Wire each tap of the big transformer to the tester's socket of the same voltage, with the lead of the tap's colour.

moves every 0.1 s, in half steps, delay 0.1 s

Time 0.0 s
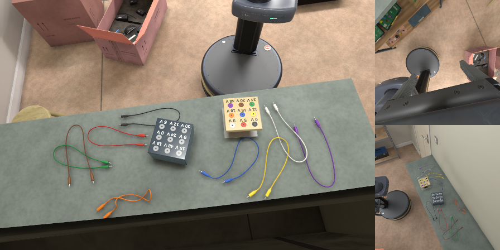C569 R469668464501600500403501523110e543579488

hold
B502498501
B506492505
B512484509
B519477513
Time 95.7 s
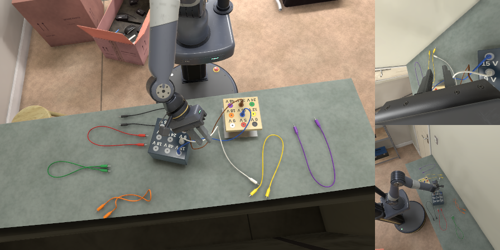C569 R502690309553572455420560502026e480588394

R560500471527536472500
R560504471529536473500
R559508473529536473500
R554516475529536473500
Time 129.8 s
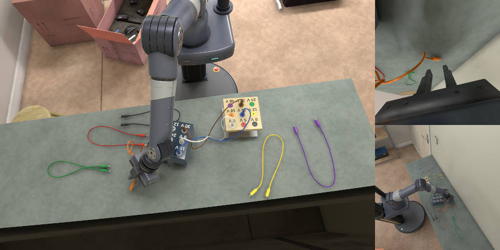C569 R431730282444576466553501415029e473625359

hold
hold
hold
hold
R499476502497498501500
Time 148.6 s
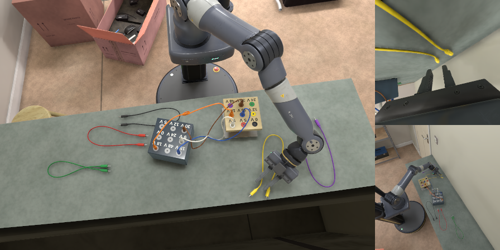C569 R548732279437557447565500424026e542652366

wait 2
R487506490
R474516478
R471526477
R478528480
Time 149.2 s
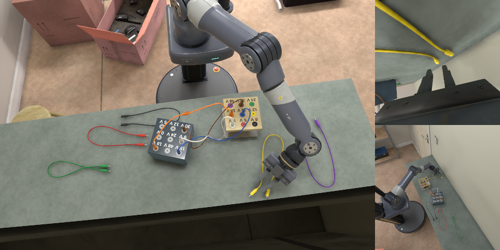C569 R546734277437557447564500424026e541655365

R489526491
R494520498
hold
R497500501
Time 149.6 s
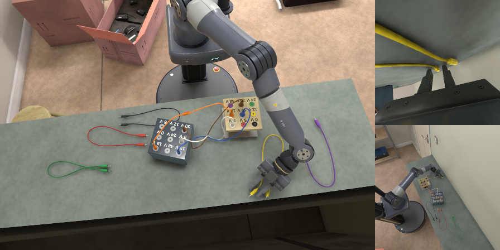C569 R543740274437557447565500424026e539661363

R497500501501500498474
hold
hold
hold
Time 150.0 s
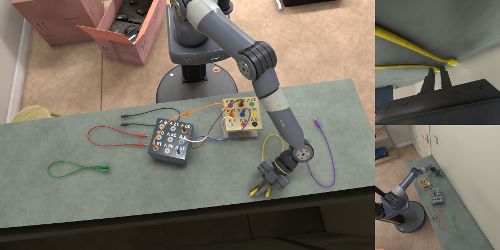C569 R543740274438557447565500424012e539660363

hold
hold
R497480501
R494454504503502497500
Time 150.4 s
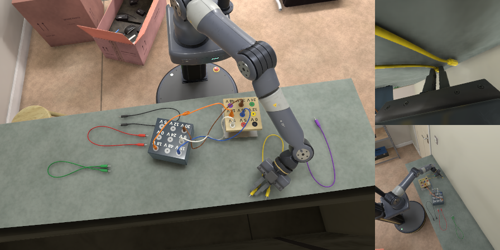C569 R543740274438557447565500424010e539660363

R485424511507510488500
R476408520514518478500
R469392528519524471500
R464388533520526469500
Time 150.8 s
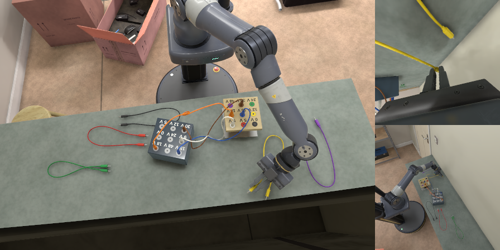C569 R540723277440568457557499418010e536645364

R464388535520526467500
R463386536522526468500
R461384536523528466500
R460388537521528466500
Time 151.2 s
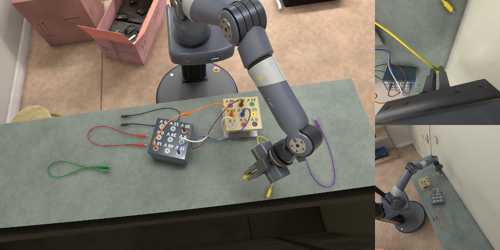C569 R532698285453586480540500408010e524623367

R459388539520526467500
R458388543522526468500
R452392547523528466500
R445404553521528466500
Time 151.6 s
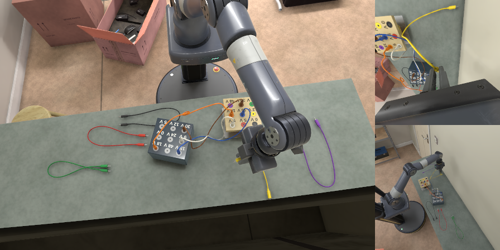C569 R523675293474597502521507403010e512611371

R430432564521528466500
R413472572521526466500
R408514569519524465500
R411542562513520464500
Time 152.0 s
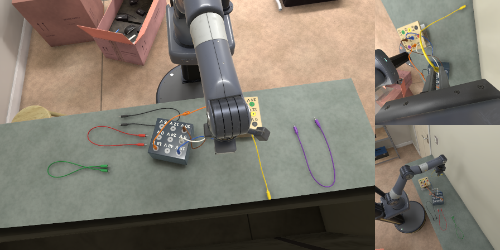C569 R507664307502598519505519402010e497600378

R415558557503514462500
R416562555494510463500
R414564555487504464500
R416564554481500468500
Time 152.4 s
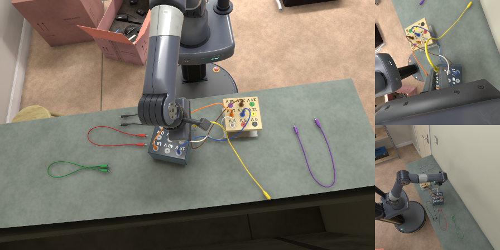C569 R489677319532593518501519402010e482593386

R418568554480500470500
R422574551481500472500
R440580540483500478500
R461582525489500485500
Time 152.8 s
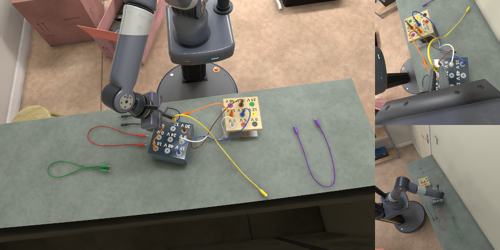C569 R472693330553585505503504400010e468593390

R481570514495500491500
R496546505
R501522503
hold
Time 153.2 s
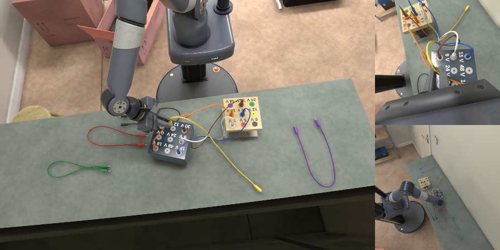C569 R468706332558582502503500400010e461599385

hold
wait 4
R502500501
hold
hold
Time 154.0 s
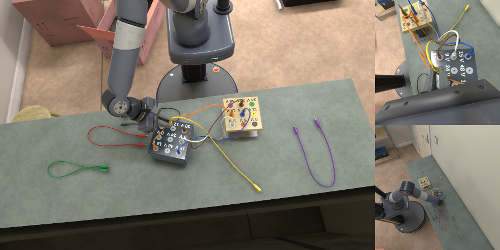C569 R469706332558582502503500400010e461599385

hold
R502508501
R502518501
R503522499
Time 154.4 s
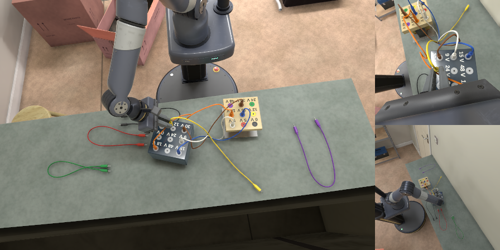C569 R469707332558582502503500400010e461599384

R503520499
R502516501
R499514502
R499512502
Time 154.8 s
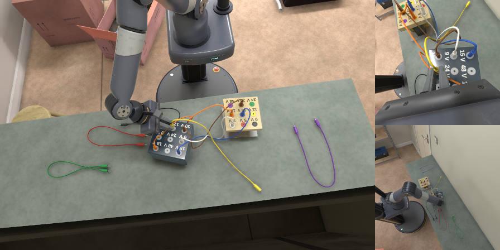C569 R469711332558582502503500400010e460602382

R501512503500502500500
R502508501
R502506501500500500500
hold
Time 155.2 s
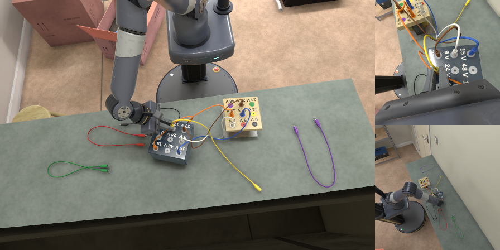C569 R469713332558581502502501400010e459602381

hold
R502510501
R502518501
R502524501
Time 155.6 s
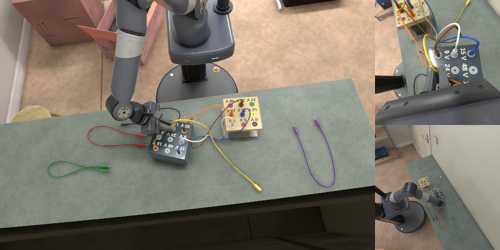C569 R469714332558581502502501400010e459603381

R502526501
R502522501
hold
hold
R502508501
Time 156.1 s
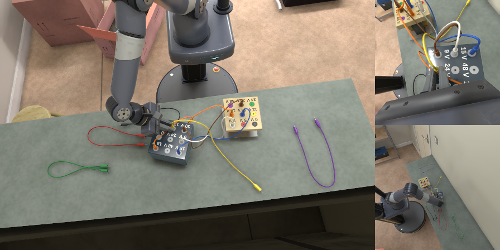C569 R469715332559581502502501400010e458604380

R502500501
R502498501
hold
hold
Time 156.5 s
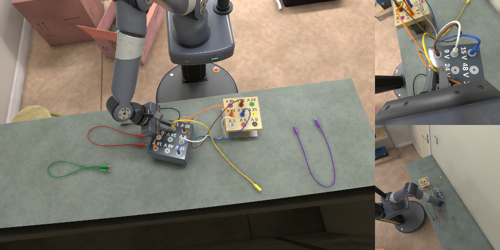C569 R469715332558581502502501400010e459604380

R502498501500500500516
hold
hold
R499498502
hold
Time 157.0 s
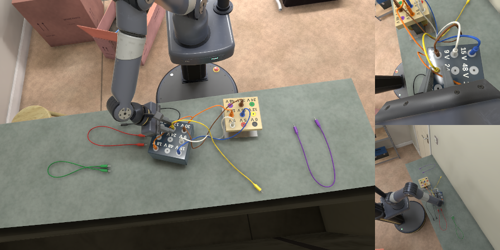C569 R469715332558581502502501400026e459603380

hold
hold
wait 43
R495490502497500503500
R487472501493502506500
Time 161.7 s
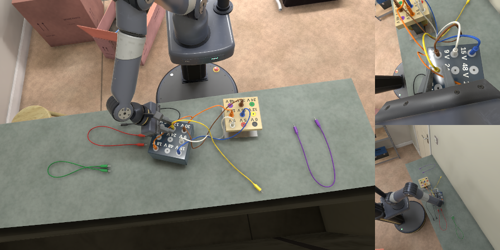C569 R469714332558582502502501400026e459603380

R479456498487498514500
R476444494482492527500
R489442491479486534500
R504444484475478537500
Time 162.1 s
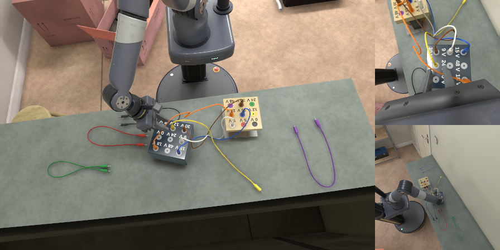C569 R465705331545589494507490401026e463596387

R523452477475472537500
R535456474475470537500
R542464472477468534500
R547472470477466534500
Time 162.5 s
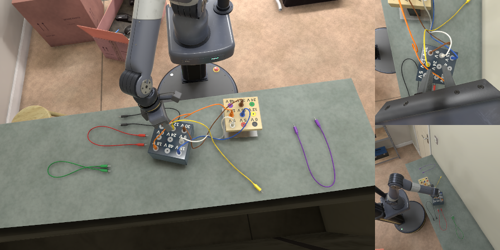C569 R470695326521596484532478408026e474587398

R551478467478464532500
R555482467477462529500
R558486466475462528500
R561488465476462527500
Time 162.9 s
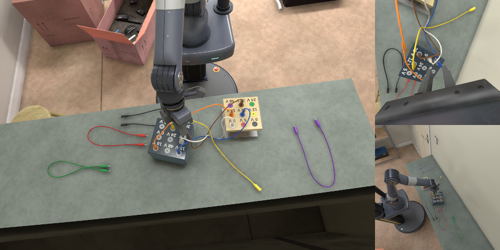C569 R481690319505595470562474426026e483584402

R561490463475462524500
R564492462475460524500
R566494463473458523500
R566496463474458521500
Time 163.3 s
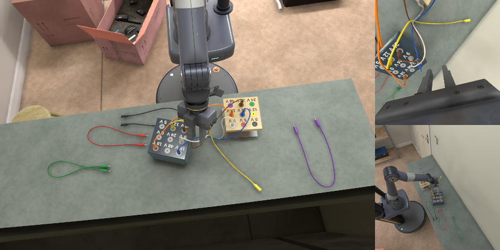C569 R495689310498588453585477453026e490584403

R566500463475458518500
R569504460474458515500
R574510460474456515500
R574518460474456515500
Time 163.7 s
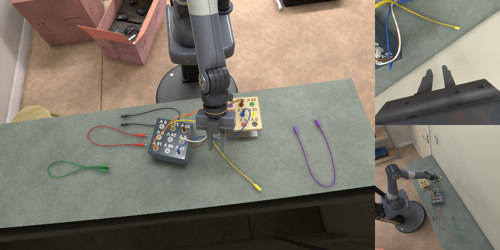C569 R510689301505578437598484487026e495586399

R560520467480462511500
R539518480487474505500
R520514489492486503500
R518514493495486502500
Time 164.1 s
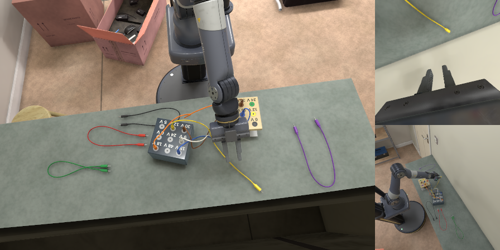C569 R522693295515570430599491513026e499590391

R520516493496486500500
R518514493496486500500
R519514491495486502500
R523526486493478501500
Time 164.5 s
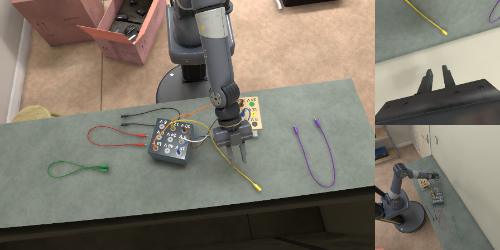C569 R526697293521567429597493523026e500593387

R538558481490464504500
R547582476488454503500
R545594476487448501500
R538596481488450497500
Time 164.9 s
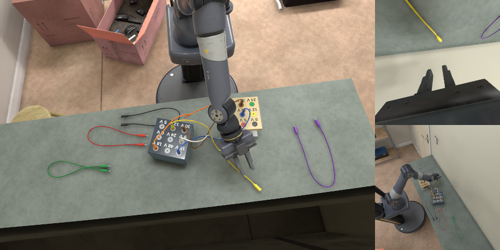C569 R535711288540562433587499550026e502603376

R531588489490456493500
R522576494493468495500
R510556498499482497500
R503530499
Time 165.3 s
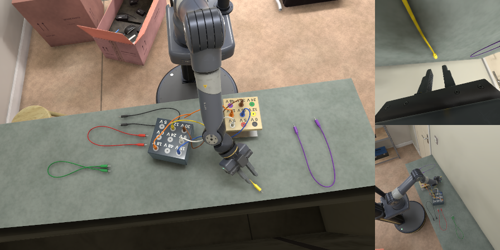C569 R542729285559558444569500573026e500622360

R499512502
R499502502
hold
hold
hold
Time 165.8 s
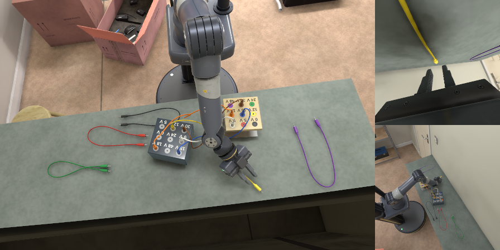C569 R542732285560558445568499573026e500626358

R512506488500504500500
R525516476500508500500
R529526473500510500500
R523530477500510500500
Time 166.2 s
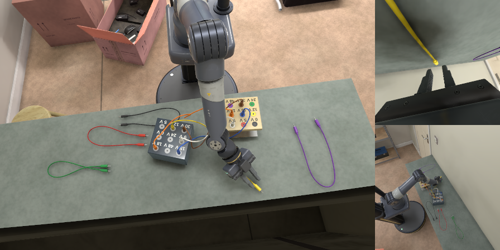C569 R546735281558558443571499571026e502628357

R512528488
R502520496
R497508501
hold
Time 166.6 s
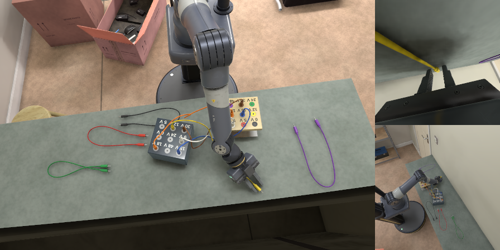C569 R548740278556558441573499568026e505634355

R498502504499500502474
hold
R497502501
hold
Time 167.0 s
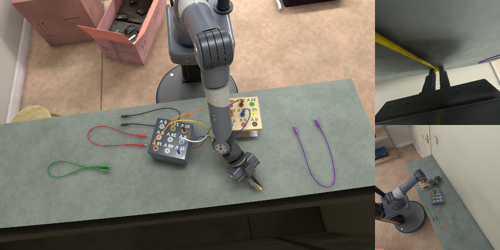C569 R549740279556558441573500569011e506634355

hold
hold
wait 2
R497480503501500498500
R497454503501500492500
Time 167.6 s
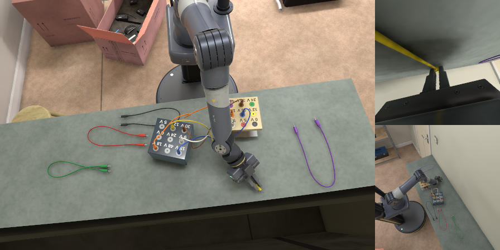C569 R548740279556558441573500568010e506635355

R499426508509502480500
R497412516517500466500
R496402520524498458500
R497400523530496454500
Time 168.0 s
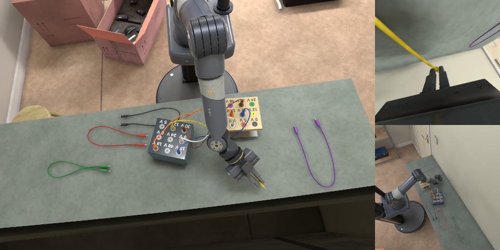C569 R548724281566551445572480567010e502626358

R499396523535494458500
R498390525538490462500
R499386528540488467500
R499380528546486474500
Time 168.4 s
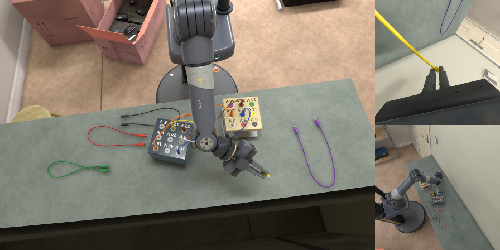C569 R548701286582542461557443560010e495616364

R499376532548486484500
R498378536548488494500
R499380543550492506500
R500384550549496517500
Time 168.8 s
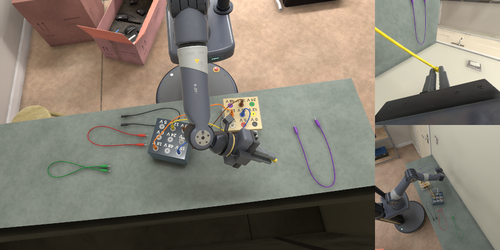C569 R548675293589544484546420539010e491606371

R499400558546502524500
R498414566547508528500
R497446575544510530500
R498480577543510531500
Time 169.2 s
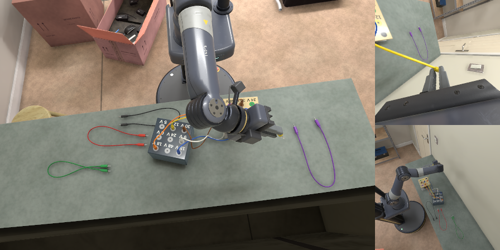C569 R547655306578562499562422509010e492594384

R498508577542510535500
R497530573538508538500
R496552570537504540500
R497570568535502541500
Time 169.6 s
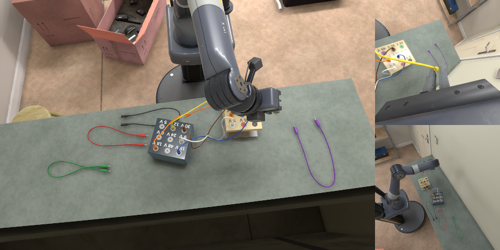C569 R547658322559579516580443483010e496590392

R498592566530496541500
R497606564528492540500
R497616559529490539500
R495614552527492533500
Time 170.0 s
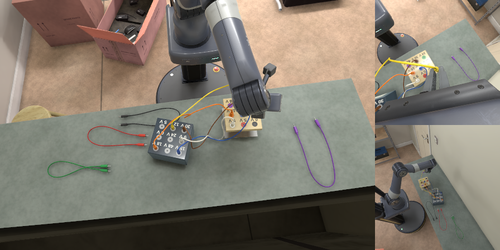C569 R546680336532587538594476476010e503593388

R496606540523494527500
R496598529521496522500
R496572514514498513500
R498546506508500506500
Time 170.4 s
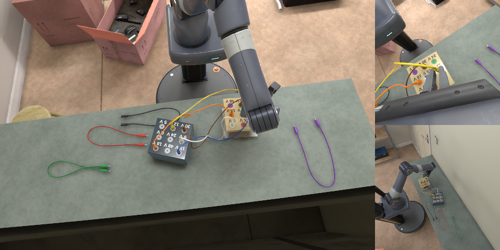C569 R546702344514583554597499478010e511604377

R497520501504500502500
R499504502
hold
hold
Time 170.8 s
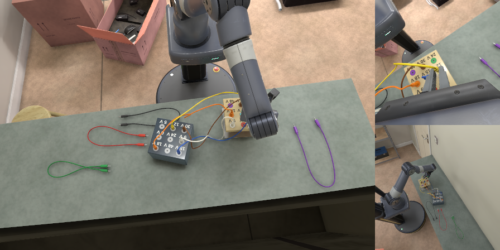C569 R546707344512582556597500478010e513609373

R497498501
hold
hold
hold
hold
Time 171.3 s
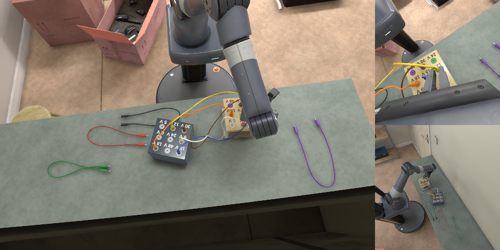C569 R546706344513582556597500478010e513608374

hold
R497498503
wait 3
R497508501
R497520501
R498522504497502501500
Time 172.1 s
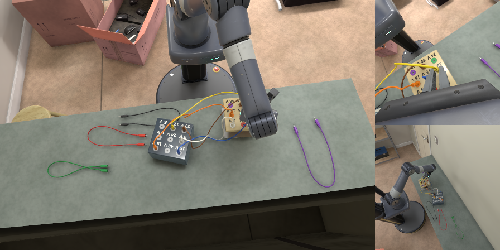C569 R546707344513582556597500478010e513609373

R498520504
R499516502
R497514501
R497510501
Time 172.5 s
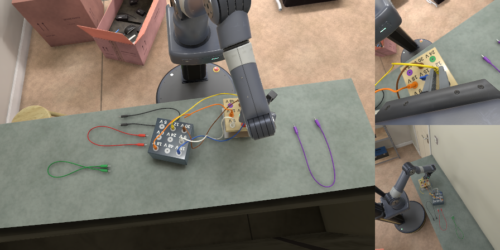C569 R546712344513582555597501477010e514610372

R497508501
hold
R497504503
hold
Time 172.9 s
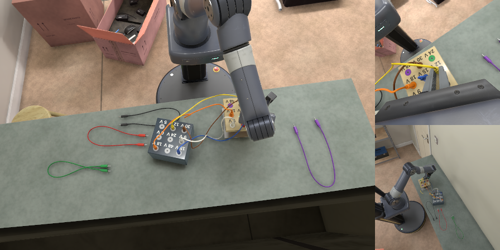C569 R546713344513582555597500477010e514611371

hold
R497510501
R497518501
R497522501
